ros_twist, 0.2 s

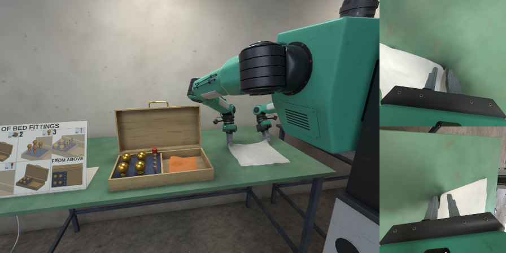R 620 -205 26, -57 2 -82, -82 6 57, 22. L 633 53 30, -25 2 -97, 97 -6 -26, 26. Base. Camera -374 549 494, 93 -22 -30, -24 -97 -2

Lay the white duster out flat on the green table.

right_twist: {linear: {x: 0.025, y: 0.002, z: 0.064}, angular: {x: 0.00, y: -0.21, z: 0.00}}
right_gripper: {position: 0.022}
left_twist: {linear: {x: 0.026, y: -0.001, z: 0.062}, angular: {x: 0.00, y: -0.09, z: 0.00}}
left_gripper: {position: 0.026}
cmd_vel: {linear: {x: 0.000, y: 0.000}, angular: {z: 0.00}}
